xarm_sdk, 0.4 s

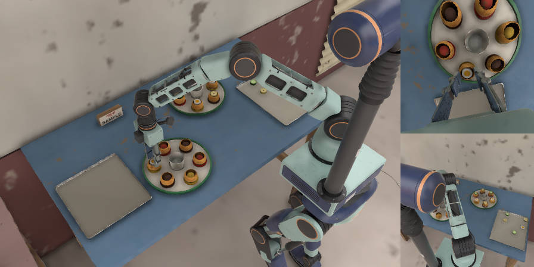R 466 445 68, -1 0 -100, -100 1 1, 40. Base. Camera -358 866 1217, 52 -41 -75, -63 -78 -1
arm.set_servo_cartesian([465.5, 444.7, 68.4, 179.5, 0.1, -90.4])
arm.set_gripper_position(245)
base.move(0.0, 0.0, 0.0)

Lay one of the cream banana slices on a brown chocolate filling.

arm.set_servo_cartesian([469.4, 393.2, 89.8, 179.6, 0.1, -90.1])
base.move(0.0, 0.2, 0.0)
